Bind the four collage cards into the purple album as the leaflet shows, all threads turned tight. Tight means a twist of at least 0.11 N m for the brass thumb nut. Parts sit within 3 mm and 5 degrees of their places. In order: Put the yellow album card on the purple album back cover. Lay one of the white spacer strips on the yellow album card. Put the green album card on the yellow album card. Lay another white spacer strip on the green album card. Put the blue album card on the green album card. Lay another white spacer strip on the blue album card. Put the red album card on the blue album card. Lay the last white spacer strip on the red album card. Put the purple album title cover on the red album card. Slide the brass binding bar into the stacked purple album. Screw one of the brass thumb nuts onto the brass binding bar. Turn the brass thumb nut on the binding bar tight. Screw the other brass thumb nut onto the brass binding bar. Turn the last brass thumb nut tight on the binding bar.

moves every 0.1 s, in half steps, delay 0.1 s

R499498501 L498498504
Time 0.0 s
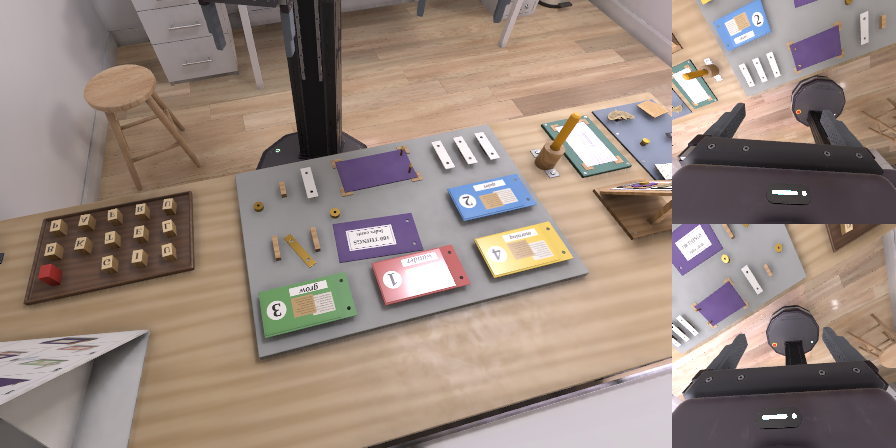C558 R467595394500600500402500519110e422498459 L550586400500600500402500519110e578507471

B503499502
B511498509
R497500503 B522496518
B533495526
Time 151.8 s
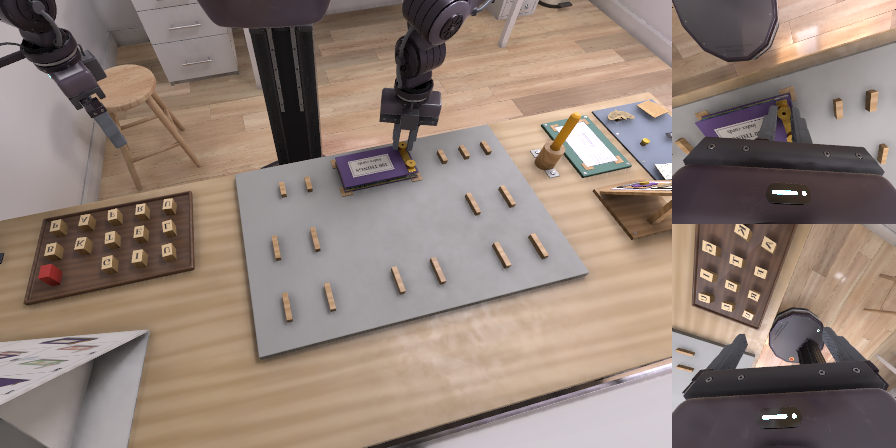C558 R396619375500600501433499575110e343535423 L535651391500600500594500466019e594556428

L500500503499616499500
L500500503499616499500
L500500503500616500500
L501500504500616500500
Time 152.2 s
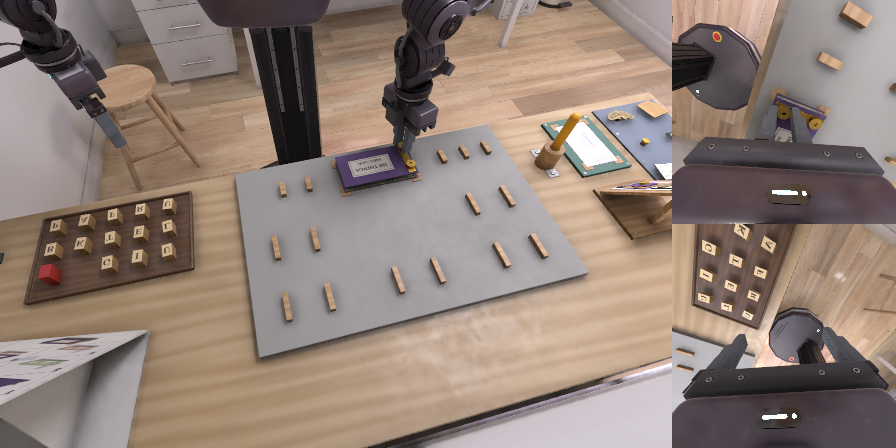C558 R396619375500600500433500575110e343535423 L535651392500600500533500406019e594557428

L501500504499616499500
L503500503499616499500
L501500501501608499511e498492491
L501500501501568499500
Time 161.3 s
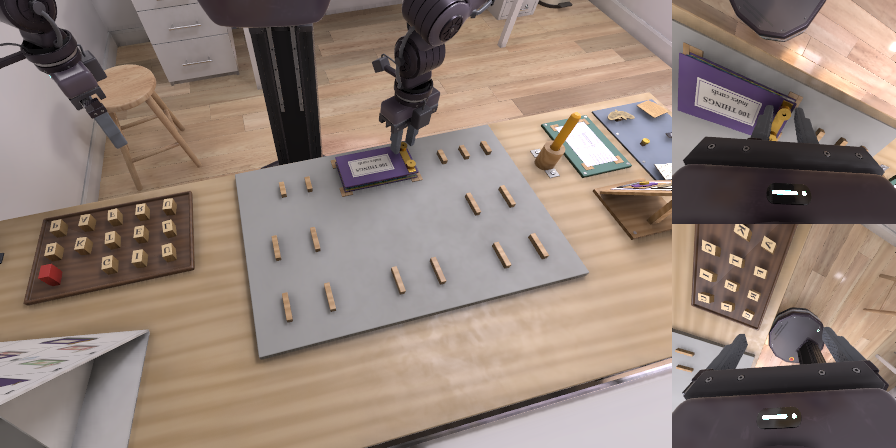C558 R396619375500600501433499575110e343535423 L535651392500600500568500573031e594559429

L501500501500384500500
L499498501500382500500
L499500501500382500500
L500500503500384500500
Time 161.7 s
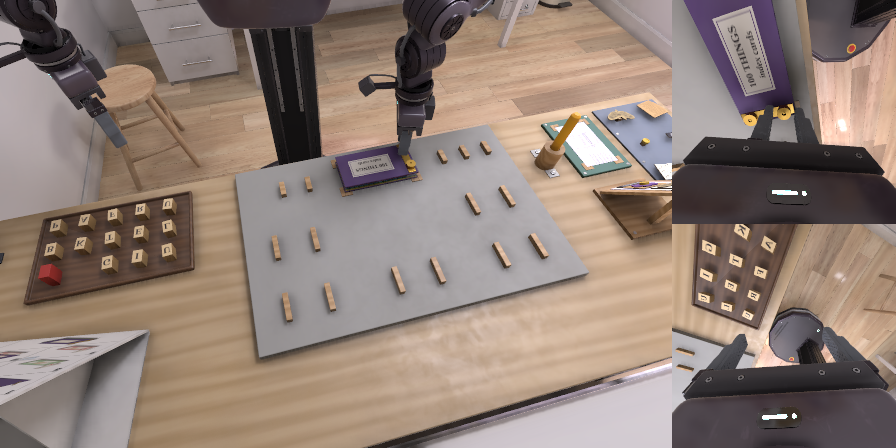C558 R396619375500600500433500575110e343535423 L535651392500600500486500599031e594559429

L500500503501382501500e499498499
L500498503501382501500
L500498500500384500500
L500500500500384500500
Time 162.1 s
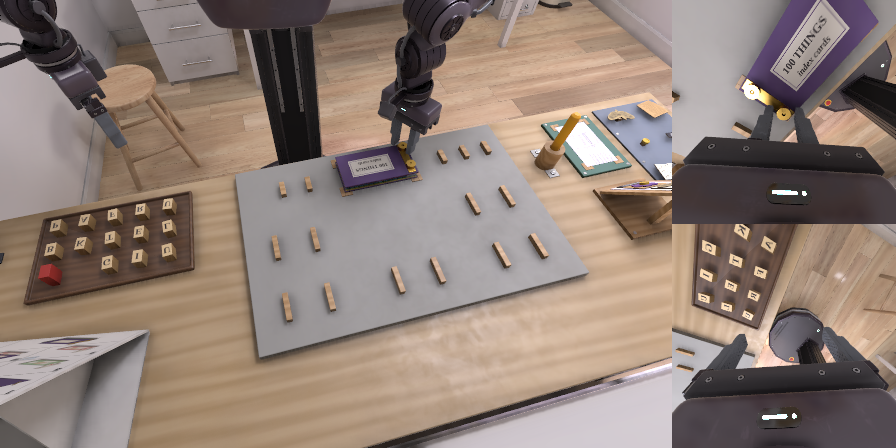C558 R396619375500600500433500575110e343535423 L535651392500600500414500552031e594559429

L501500501500382500500e500496500
L500498503500390500484
L499498501500432500500
hold
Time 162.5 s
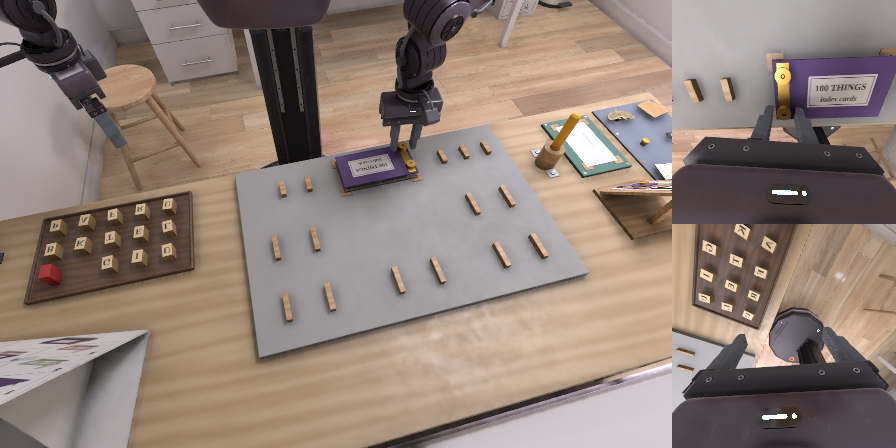C558 R396619375500600500433500575110e343535423 L535651392500600500404500473031e594559429

hold
hold
hold
L500500503500508500500
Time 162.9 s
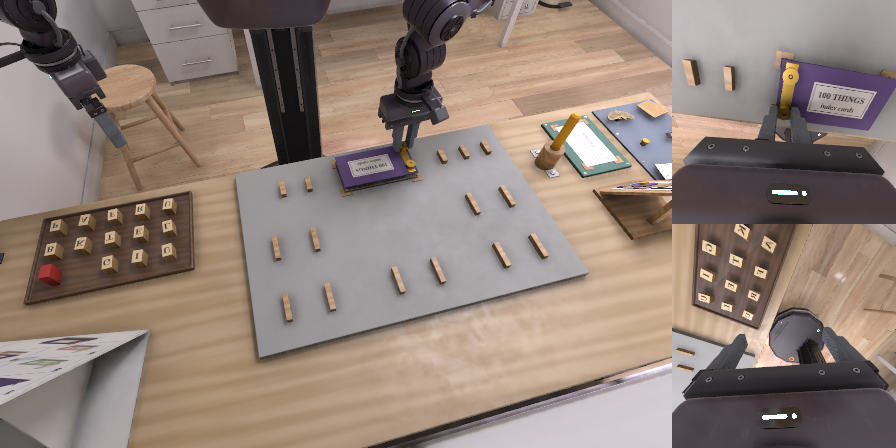C558 R396619375500600500433500575110e343535423 L535651392500600500405500469018e594559429

L500500503499548499496
L500498503499592499500
L501498501500612500500
L501498501500616500500e499494499
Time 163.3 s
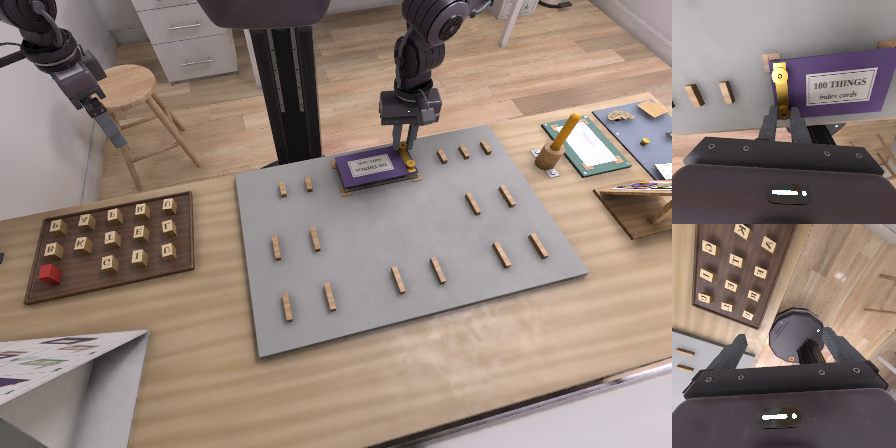C558 R396619375500600500433500575110e343535423 L535651392500600500400500505018e594559429

L500500503500618500500
L500498503500618500500
L499498501500616500500
L499498501500616500500
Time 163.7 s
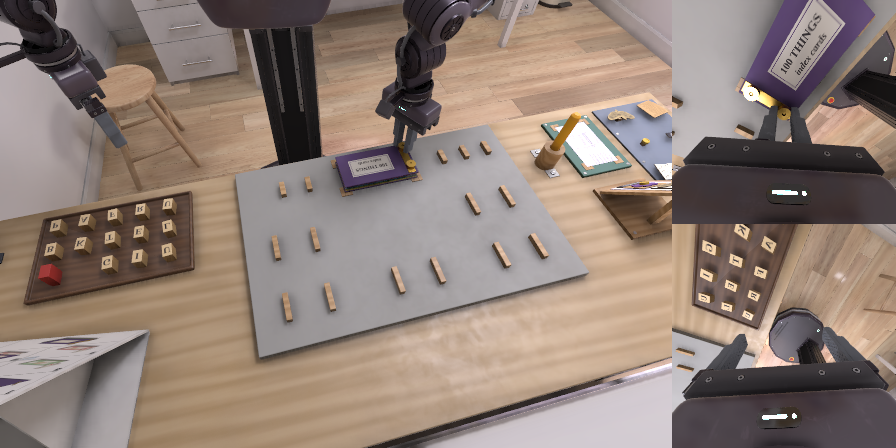C558 R396619375500600500433500575110e343535423 L535651392500600500450500586018e594559429

L499498501500618500500e500494497
L500498503499618499500
L500498503499616499500
L500498503500616500500e497494494
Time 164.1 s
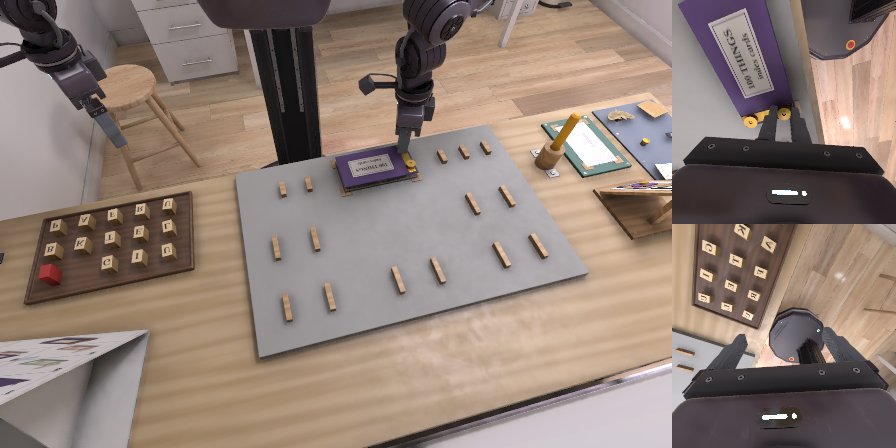C558 R396619375500600500433500575110e343535423 L535651392500600500525500597018e594559429

Re500502494 L500498500500618500500
L500498500500618500500
L500498503500616500500
L500498503500616500500e500498500
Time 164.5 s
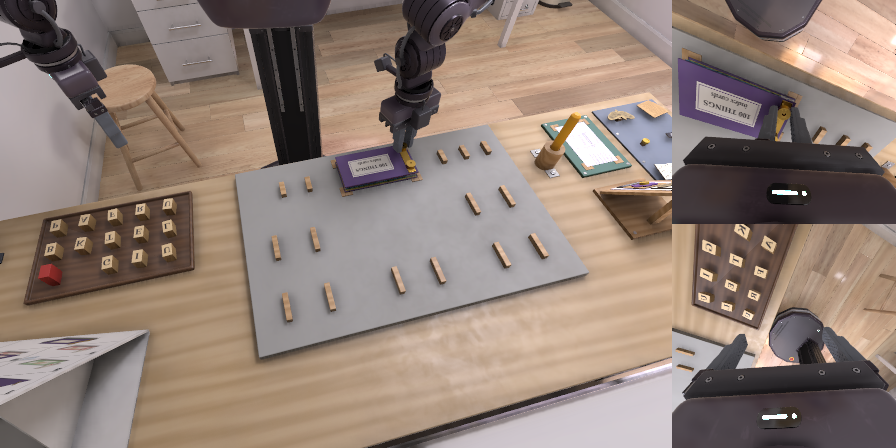C558 R396619375500600500433500575110e343536423 L535651392500600500591500542018e594558428

L500498503499618501500
L500498500500618500500e497494494
L499498501499616499500
L500498503499616499500
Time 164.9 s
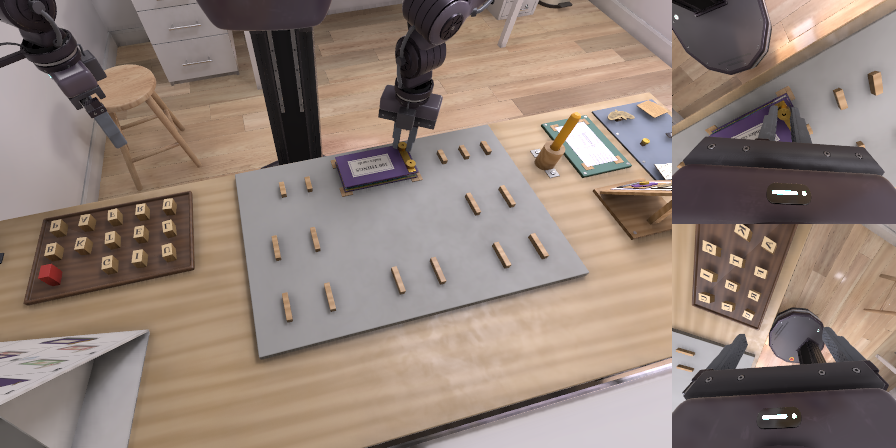C558 R396619375500600500433500575110e343536424 L535651392500600500590500456018e594558428

L500498503500618500500e499492496
L501498501500618500500
L501500501500616500500
L500500503500616500500
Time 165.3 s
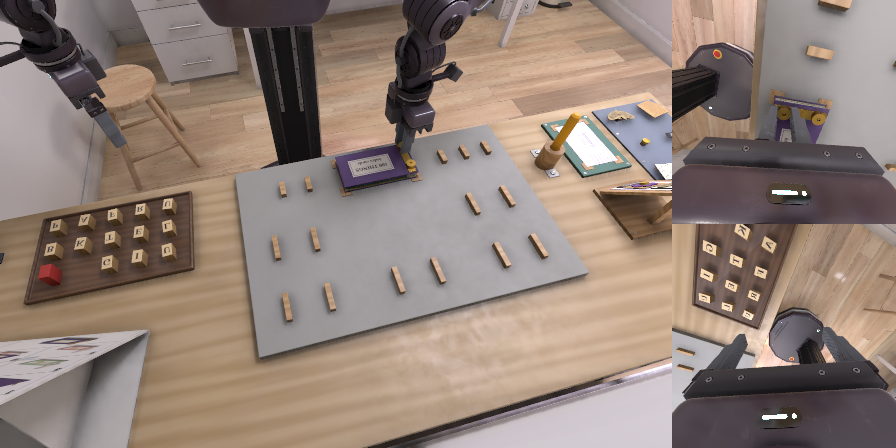C558 R396619375500600500433500574110e343535423 L535651392500600500523500403018e594557428

L499498501500618500500
L499498501500610500512e497494494
L499498501499568499500
hold
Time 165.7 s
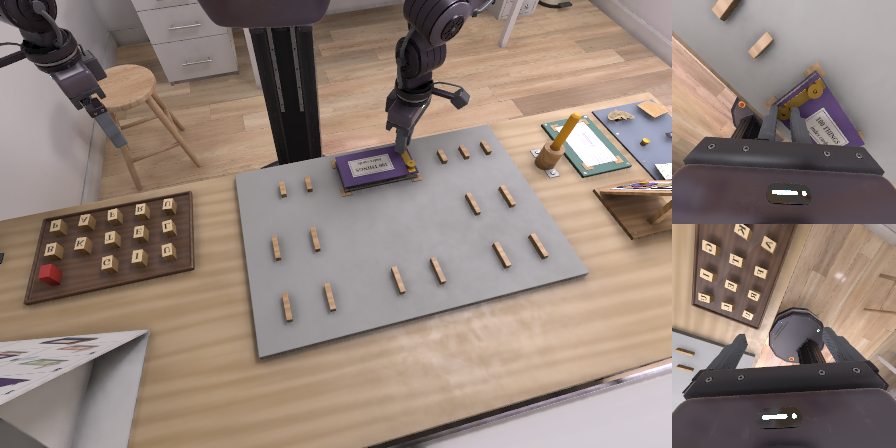C558 R396619375500600500433500575110e343536423 L535651392500600500436500423018e594557428

L500498503500504500500
hold
hold
hold
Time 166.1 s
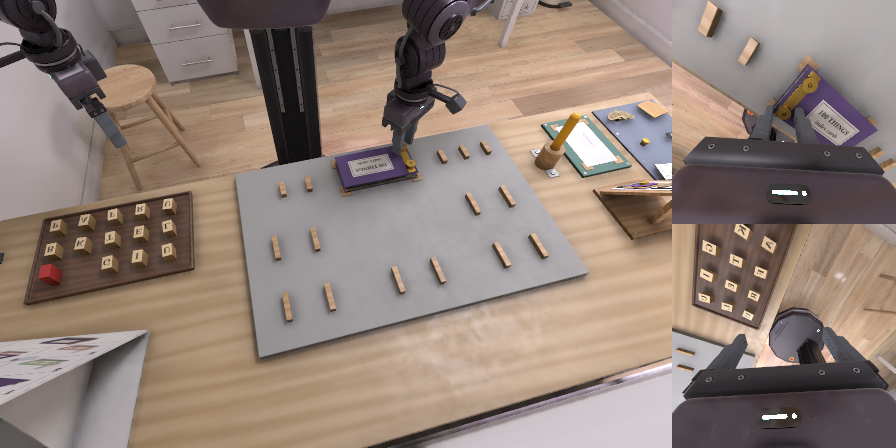C558 R396619375500600500433500575110e343536423 L535651392500600500433500426030e594557428

hold
L500500500500450500500
L500500500500400500500
L500498503500384500500
L500498503500384500500e499498496
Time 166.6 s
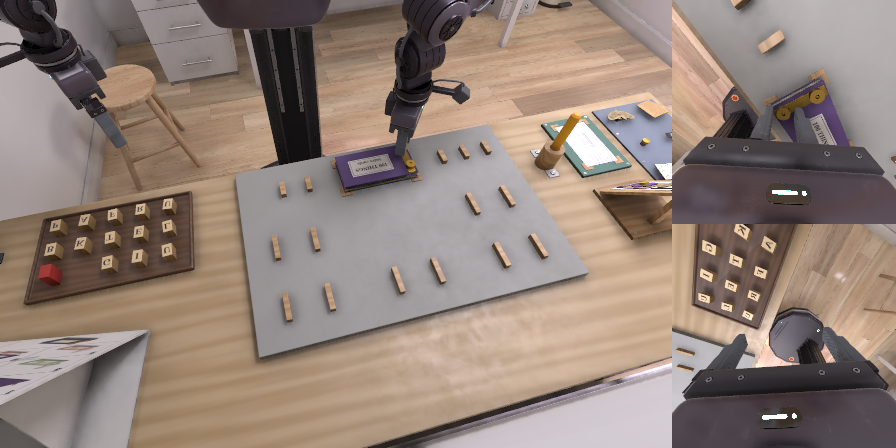C558 R396619375500600500433500575110e343536423 L535651392500600500474500403030e594557428

L500500503500384500500
L499500501500384500500
L500500500499382501500
L501498501500384500500e499496499
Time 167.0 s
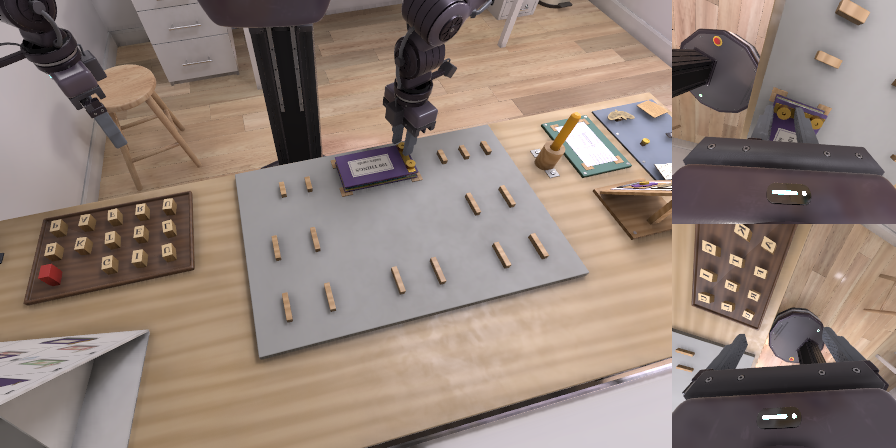C558 R396619375500600500433500575110e343535423 L535651392500600500558500419030e594558428

L500498503500384500500
L499498501500384500500
L500500503500384500500
L501500501500382500500
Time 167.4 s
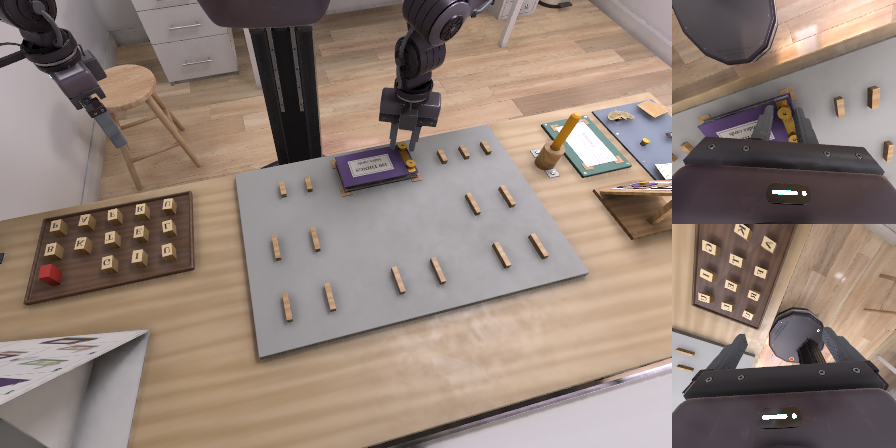C558 R396619375500600500433500575110e343535423 L535651392500600500600500505030e594558428

L501500501500382500500e499496499
L500500503500384500500
L499498501500384500500
L500498503500384500500
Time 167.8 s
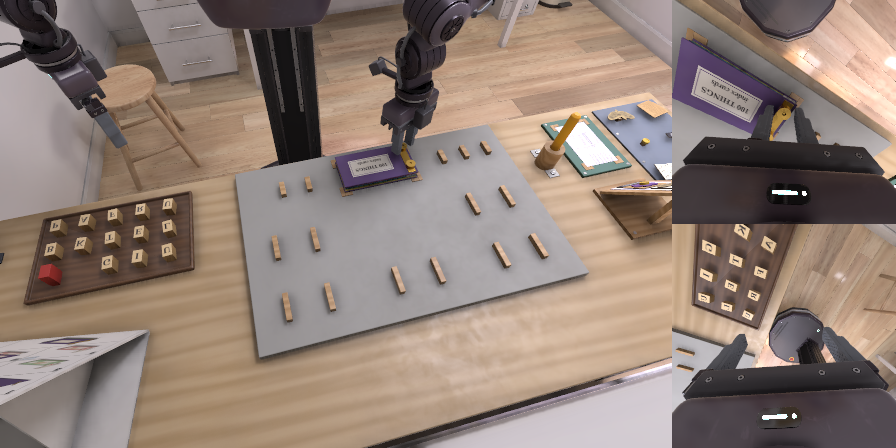C558 R396619375500600500433500575110e343536423 L535651392500600500560500580030e594559429

L501500501500382500500
L499500501500384500500e499496496
L499498501500384500500
L499498501500384500500
